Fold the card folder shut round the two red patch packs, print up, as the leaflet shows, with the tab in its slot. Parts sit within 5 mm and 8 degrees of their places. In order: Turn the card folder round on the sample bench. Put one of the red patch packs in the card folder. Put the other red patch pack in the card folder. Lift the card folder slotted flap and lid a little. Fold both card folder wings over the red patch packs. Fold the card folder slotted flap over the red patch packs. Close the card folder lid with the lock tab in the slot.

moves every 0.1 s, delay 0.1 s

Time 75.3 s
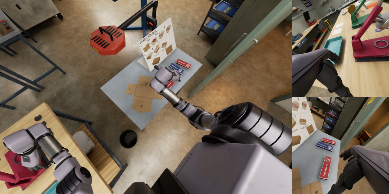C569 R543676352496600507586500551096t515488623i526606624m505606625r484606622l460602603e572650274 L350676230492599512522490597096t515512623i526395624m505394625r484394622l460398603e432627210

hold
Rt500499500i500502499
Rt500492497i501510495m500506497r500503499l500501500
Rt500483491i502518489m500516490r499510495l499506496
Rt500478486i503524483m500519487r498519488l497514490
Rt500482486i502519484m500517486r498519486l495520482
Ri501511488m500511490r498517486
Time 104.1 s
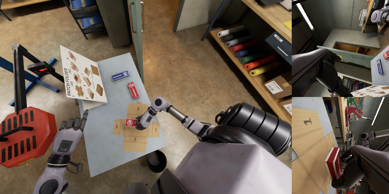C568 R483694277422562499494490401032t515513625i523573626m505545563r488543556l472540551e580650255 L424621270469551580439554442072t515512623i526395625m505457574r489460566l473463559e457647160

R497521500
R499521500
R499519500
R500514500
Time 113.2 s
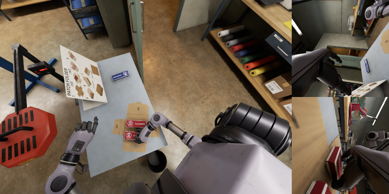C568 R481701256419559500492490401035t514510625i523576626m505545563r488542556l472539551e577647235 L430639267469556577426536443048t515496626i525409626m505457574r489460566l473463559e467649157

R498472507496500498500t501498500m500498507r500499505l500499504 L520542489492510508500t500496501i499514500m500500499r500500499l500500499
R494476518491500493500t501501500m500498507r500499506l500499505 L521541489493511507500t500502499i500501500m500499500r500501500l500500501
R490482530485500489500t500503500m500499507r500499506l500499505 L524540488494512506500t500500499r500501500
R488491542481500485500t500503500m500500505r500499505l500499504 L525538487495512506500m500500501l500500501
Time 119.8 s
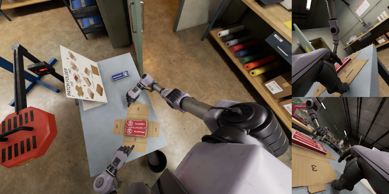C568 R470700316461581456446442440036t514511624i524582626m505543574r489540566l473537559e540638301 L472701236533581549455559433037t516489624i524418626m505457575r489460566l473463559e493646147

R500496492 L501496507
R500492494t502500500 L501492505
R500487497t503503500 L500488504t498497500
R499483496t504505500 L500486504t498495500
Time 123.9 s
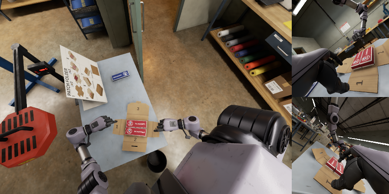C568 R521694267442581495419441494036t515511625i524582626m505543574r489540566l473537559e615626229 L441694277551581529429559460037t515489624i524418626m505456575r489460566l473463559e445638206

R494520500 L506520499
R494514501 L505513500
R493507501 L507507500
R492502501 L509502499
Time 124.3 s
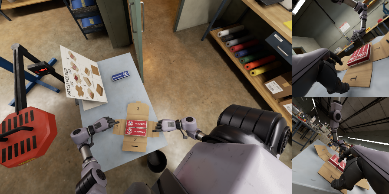C568 R519700267441581495419441494036t515511625i524582626m505543574r489540566l473537559e610630229 L443700277551581529430559460037t515489624i524418626m505456575r489460566l473463559e444637208

R494496500 L507496499
R496493500 L505493499
R497490500t500502499 L503490500t502497500
R497489500t500504499 L503490500
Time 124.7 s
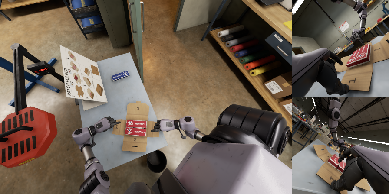C568 R517699268442581495419442494040t515507625i524582626m505543574r489540566l473537559e610630228 L445699277551581529429558460041t513493624i524418626m505456575r489460566l473463559e448640205

R497489500t500506499 L504489500t503495500
R495489501 L506489500t503494500
R493488501t500507500 L508489500t503493500
R491489501t500508500 L510490499
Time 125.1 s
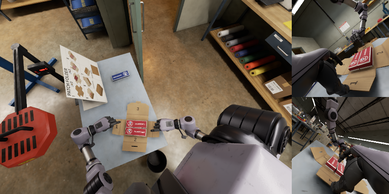C568 R516694268442581495419442494042t515506624i524582626m505543574r489540566l473537559e611628228 L446694277550581529429558460041t513493624i524418626m505456575r489460566l473463559e451642202

R489490501t500510500 L512491499t504492500
R487492501t500511500 L514492499t504491500
R487493501t500511500 L513494499t505491500
R489495501 L512496499
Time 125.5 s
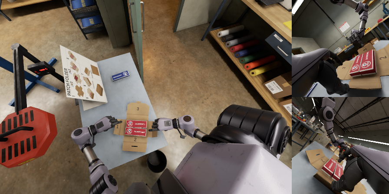C568 R511690268442581496419442494034t515514624i524582626m505543574r489540566l473537559e610629228 L451690276551581529429558460035t516487624i524418626m505456575r489460566l473463559e456645200

R493498501t500503501 L507498500t502496500
R498499500t500496501
Rt500494501 Lt498504500
Rt500495500 Lt497506500
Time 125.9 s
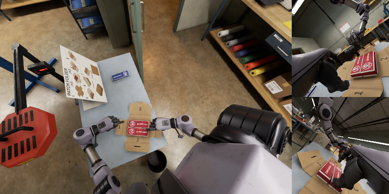C568 R509689268442581495419441494033t515514625i524582626m505543574r489540566l473537559e609630227 L453689276551581529429559460032t518484624i524418626m505456575r489460566l473463559e458645199

Rt500497500 L502500499
R502498500t500495500i500504500 L510499498
R505495499500499500500t500492500i501507500 L519501497500499500500
R509495498t500489500i501510500 L526511497
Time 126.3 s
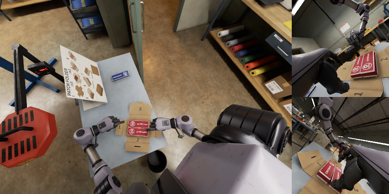C568 R510688268442581495419441494039t515509625i524584626m505543574r489540566l473537559e610629228 L455689276551581529429559460037t515489624i524418626m505456575r489460566l473463559e462647198

R510496499t500488500i501511500 L527521497
R510497500t500490500i501509500 L524524498
R510498502 L520520499
R509499505 L514513500
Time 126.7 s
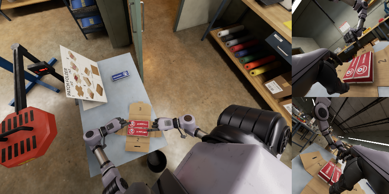C568 R514687268442581495419441493060t515495625i525598626m505543574r489540566l473537559e614626229 L467698275551581529430559460037t515489624i524418626m505456575r489460566l473463559e468649197

R507500508 L510505500
R506501509 L506501500
R506502508 L504500499
R506503508 L502501499
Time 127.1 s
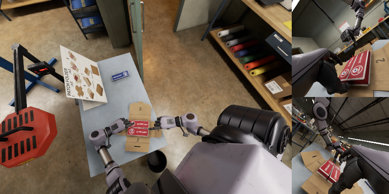C568 R517687271442581495419441493061t515494625i525598626m505543574r489540566l473537559e616626233 L470699275551581529430559460037t515489624i524418626m505456575r489460566l473463559e471649196

R506505507 L502501500
R506507506 L501502500
R506508506 L501503500
R506509506 L500504500
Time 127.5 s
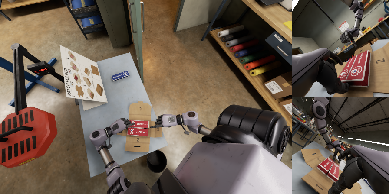C568 R520690274441581495419441493061t515494625i525598626m505543574r489540566l473537559e617626236 L470700275551581529430559460037t515489624i524418626m505456575r489460566l473463559e471649196

R505508505 L500503500
R503506503 L499502500
hold
Lt499502501
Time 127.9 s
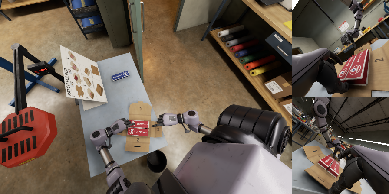C568 R521692275441581495419441493061t515494625i525598626m505543574r489540566l473537559e617627237 L470700275551581529430558460035t516487624i524418626m505456575r489460566l473463559e471649196

hold
Lt499503501
Lt499504500
hold
L502502500t499505500
L503502500t498505500
L504502500
R501500500 L504502500t498505500
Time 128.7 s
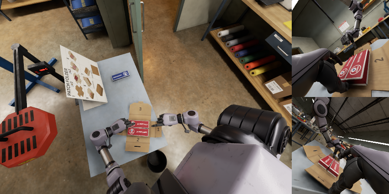C568 R521692275442581495419441493061t515494625i525598626m505543574r489540566l473537559e617627237 L470700275550581529429558460036t515488625i524418626m505456575r489460566l473463559e471649196

L504502500t499505500
hold
hold
hold
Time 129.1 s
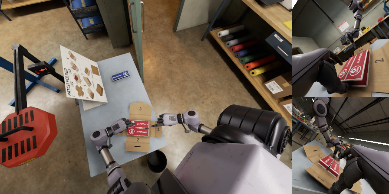C568 R521692275442581495419441493061t515494625i525598626m505543574r489540566l473537559e617627237 L471700275550582529429558460038t514490624i524418626m505456575r489460566l473463559e472649196

L502501500t500504500
L502500500
L502499500
L501498500
L501498500t501501500
L501499500
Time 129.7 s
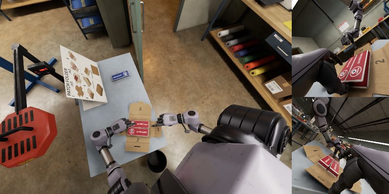C568 R521692275442581495419441493061t515494625i525598626m505543574r489540566l473537559e617627237 L471699275551581529430558460041t514493624i524418626m505456575r489460566l473463559e472649196

L501500500t501497500
L501500500
Lt501496500
hold
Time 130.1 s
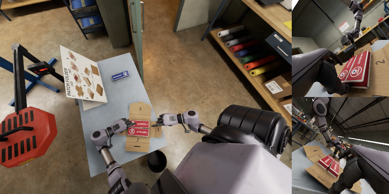C568 R521692275442581495419441493061t515494625i525598626m505543574r489540566l473537559e617626237 L472699275551581529430559460039t515491624i524418626m505456575r489460566l473463559e472649196

Lt501497500
hold
Lt500498500
Lt500498500
R500501500
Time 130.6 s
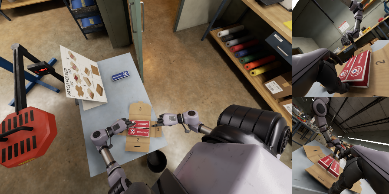C568 R521692275442581495419441493061t515494625i525598626m505543574r489540566l473537559e617627237 L472699275551581529430559460037t515489624i524418626m505456575r489460566l473463559e472649196

R498507501 L499502500
R496512503 L498504500
R490510503 L498504500
R486503502 L499503500t500501500
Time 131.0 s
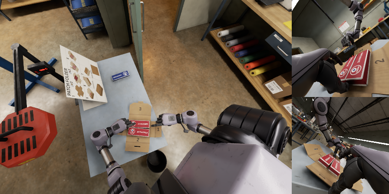C568 R519695276442581495419441493061t515494625i525598626m505543574r489540566l473537559e614629237 L471700275551581529430559460035t515487624i524418626m505456575r489460566l473463559e472649196

R484497501
R485493501 Lt500503500
R485487501500500501500t500501499
R485481501500500502500 Lt499504500
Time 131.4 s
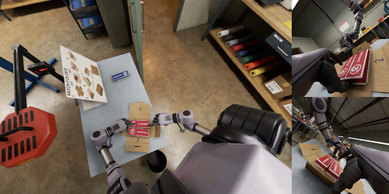C568 R513693277441581495419441493061t515494625i525598626m505543574r489540566l473537559e611632236 L471701275551581529430559460035t515487624i524418626m505456575r489460566l473463559e471649196

R481479501500500503500 Lt499505500
R474479502500500503500
R468484503499500504500 Lt499505500
R466491503499500505500t501502501 Lt499506500
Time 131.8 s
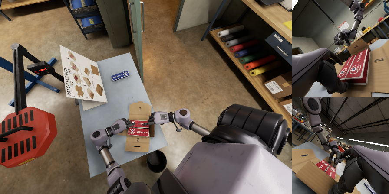C568 R503684277438578495422438493062t515493623i525598626m505543574r489540566l473537559e606635236 L471701275551581529430559460035t515487624i524418626m505456575r489460566l473463559e471649196

R467500502499500505500t501503501
R470507501500500505500 Lt499506500
R480510501500500504500 Lt499507500
R490510500500500503500
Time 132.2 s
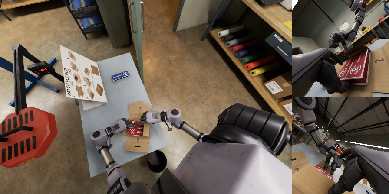C568 R490686278433574494427432494060t516495624i525598626m505543574r489540566l473537559e594641234 L471700275551581529430559460036t515488624i524418626m505456575r489460566l473463559e472649196

R498509500500500502500
R501507500500500502500t500501501 L500502499t499508500
R502507500
R503507500t499499500
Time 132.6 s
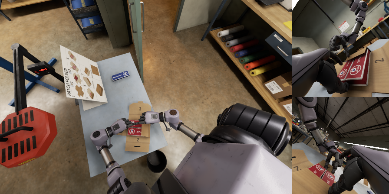C568 R491689278431572494428431494058t516497625i525598626m505543574r489540566l473537559e592642234 L471700275551581529430559460036t515488624i524418626m505456575r489460566l473463559e471649196

R505505499
R506503499t499496499 Lt499509500
R504502499
Rt499491498
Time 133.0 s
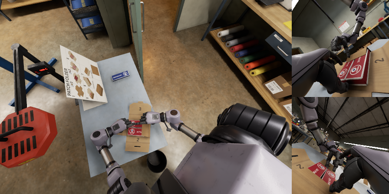C568 R492690278431572494428431494053t515502626i525598626m505543574r489540566l473537559e593642234 L471700275551581529430559460036t515488624i524418626m505456575r489460566l473463559e471649196

Rt499489498 Lt499510500
Rt499488497
Rt499486497 L498501499
Rt499485496 L486493499
Rt499484496 L473484499t498510500
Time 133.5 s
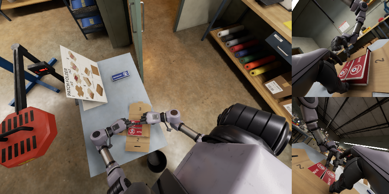C568 R492690278431572494428431494055t515500625i525598626m505543574r489540566l473537559e593642234 L467699274551581529430558460043t515495624i524418626m505456575r489460566l473463559e470649196

Rt499484496 L468476497t499504500
Rt499483496 L470474495t500495500
L469481490t501492500
Rt499483495 L467492488
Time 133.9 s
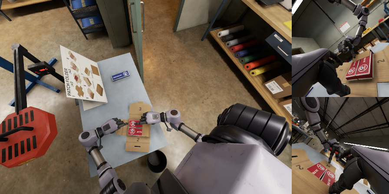C568 R492689278431572494428431494057t515499626i525598626m505543574r489540566l473537559e593642234 L455690272551581529430558460041t514493624i524418626m505456575r489460566l473463559e462648195

Rt499482495 L474507486
R503504500500500500500t499482494 L483517487500499500500
Rt499482494 L494521489
Rt499481494 L503518493500500500500
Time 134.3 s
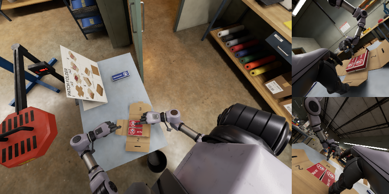C568 R492689278431572494429430494058t515497624i525598626m505543574r489540566l473537559e593642234 L447696267551581530430559459038t515490624i524418626m505456575r489460566l473463559e455646194

Rt499481494 L511511497
Rt498480494 L516503499
L518498499
L517494499
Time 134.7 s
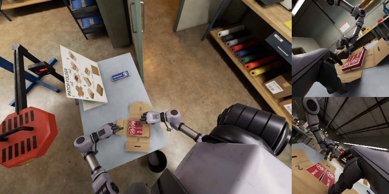C568 R492689278430572494429430494059t516496625i525598626m505543574r489540566l473537559e593642234 L452697266551581530430559459038t515490624i524418626m505456575r489460566l473463559e459647192

Rt498482494 L516487498500500499500
L516481498501500498500
Rt498483494 L522479498501500497500
Rt498484495 L528480498502500497500
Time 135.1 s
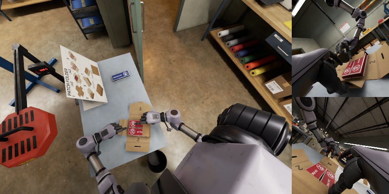C568 R492689278431572494428430494059t516496624i525598626m505543574r489540566l473537559e594642234 L459690266552580530431560460039t514491624i524418626m505456575r489460566l473463559e466650189

Rt498486495 L533486498502500496500t501498500
L535493497502500496500
Rt499486496 L535501497502500495500
L531507497502500495500t501498500
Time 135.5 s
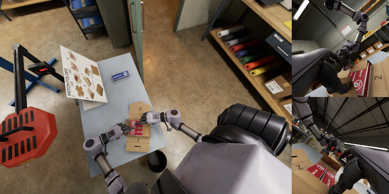C568 R492689278431572494428430494058t515497624i525598626m505543574r489540566l473537559e594642234 L475687265556576533435565462038t515490624i524418626m505456575r489460566l473463559e478652186

L522511498502500496500t501498500
L513512499502500497500
L505512499502500498500
R501504499500500499500 L502512499501500498500
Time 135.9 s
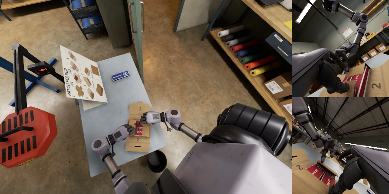C568 R492689278431572494428431494058t516497624i525598626m505543574r489540566l473537559e593642234 L479692264559573535437569464035t515487624i524418626m505456575r489460566l473463559e482652185

R498506499500501493500 L500509500t500501500
R494508500500502487500 L498504500
R493510500500502484500t499486496 L496501500t500502500
R493510500500503484500 L494500500t499503500
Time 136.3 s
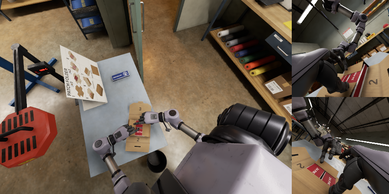C568 R490691278443582496418442496058t515497624i525598626m505543574r489540566l473537559e593642235 L479693264560572535438569463034t516486624i524418626m505456575r489460566l473463559e480652186

R492511500500503485500 Lt499504500
R492511500500502485500 L498500499t499505500
R494512499500502485500 Lt498506500
R494512500501502485500
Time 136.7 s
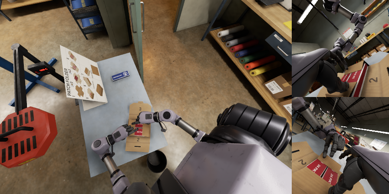C568 R487694279466594498406466500061t516494623i525598626m505543574r489540566l473537559e591644238 L477693265560572535438569463034t516486624i524418626m505456575r489460566l473463559e479652186

R494513499500502485500 Lt498507500
R495513500500502485500t498489497
R496513500500502485500 Lt499508500
R497512500500502486500t497492498
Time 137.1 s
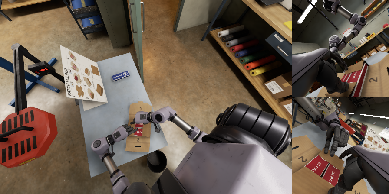C568 R485697279486599499401486503065t516490622i525598626m505543574r489540566l473537559e583647239 L477693264560572535438569463035t515487624i524418626m505456575r489460566l473463559e479652186

R499510500500501490500 Lt499508500
R501507500500501494500 Lt499509500
R502505500501501497500t498500500 L501501500
Rt498502500 Lt499509500
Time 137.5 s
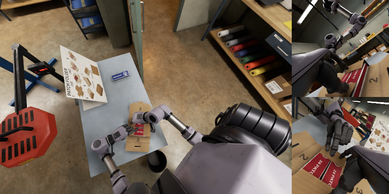C568 R485698279497600499400497505072t514484620i525599626m505543574r489540566l473537559e578648239 L477693264560572535438569464036t515488624i524418626m505456575r489460566l473463559e479652186

Rt499503501
R501504501500500499500t499503501 Lt500510500
Rt500504501i500498500
Rt500504501
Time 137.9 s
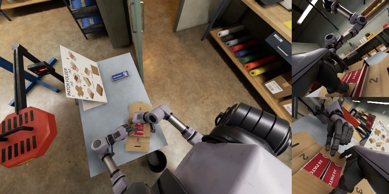C568 R485698279496600499400496505069t513486621i525599625m505543574r489540566l473537559e578648239 L477693265560572535438569464036t515488624i524418626m505456575r489460566l473463559e479652186

R501504500t500505501
Rt500505502
Rt501506502i500497501
Rt501506502
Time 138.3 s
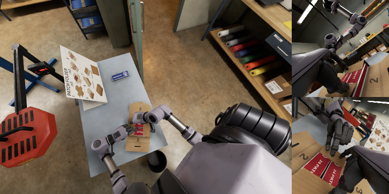C568 R485698279497600499400497505068t514488622i525599625m505543574r489540566l473537559e578648239 L477693265560572535438569464036t515488624i524418626m505456575r489460566l473463559e479652186

R500500500500500500500t501507502
Rt501508502i500497501 Lt500510500
hold
Rt501505501i500501500
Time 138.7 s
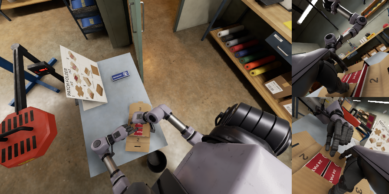C568 R485698280497600499400497505061t514494624i525596626m505543574r489540566l473537559e578648239 L477692265560572535438569464036t515488625i524418626m505456575r489460566l473463559e479652186

R500500499500500500500t501505501
Lt499510499
hold
Rt501502501
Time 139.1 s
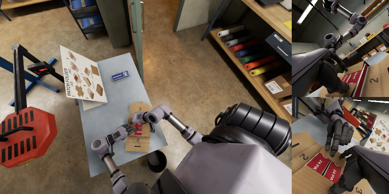C568 R485698279498600499400498505058t515498624i525598626m505543574r489540566l473537559e578648239 L477693265560572535438569464037t515489624i524418626m505456575r489460566l473463559e479652186

hold
R500502500t501497500i500504499 L499502499t500509499
R500505500t501496500 L498502499
R500506499t501496500 L496502499t500508500
Rt500496499i500501500 L496502499
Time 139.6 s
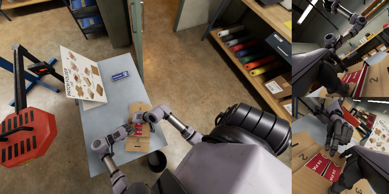C568 R484698280498600499400498505061t516496625i526602625m505543574r489540566l473537559e577648239 L476693265560572535438569464037t515489623i524418626m505456575r489460566l473463559e479652186

L498502499t500508500
Rt500496499 Lt500508500
Rt500496499
Lt499507500
